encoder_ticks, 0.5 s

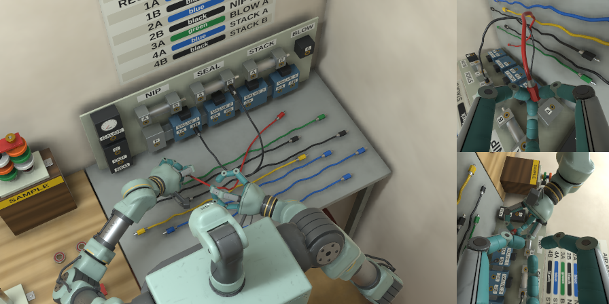R joints -22 29 -7 126 91 -22 -32, 399 -151 224, 78 63 -3, 27 -29 92, 29, tips 0 -23 132, 20 11 133, -20 11 132. L joints 39 15 -60 98 54 -60 34, 517 -114 164, 40 -69 -61, -50 39 -77, 11, tips 0 18 132, 11 -6 132, -8 -6 131. Torso joints 509. Base. Camera -333 176 1761, 45 -23 -86, -47 -88 -1
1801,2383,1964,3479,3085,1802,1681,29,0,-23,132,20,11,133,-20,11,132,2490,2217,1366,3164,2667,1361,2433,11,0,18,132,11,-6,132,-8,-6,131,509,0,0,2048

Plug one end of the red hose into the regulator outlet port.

1788,2392,1936,3455,3212,1895,1428,30,0,-22,132,19,11,132,-19,11,132,2490,2217,1366,3164,2668,1361,2433,0,0,8,126,8,2,127,-5,2,127,509,0,0,2048
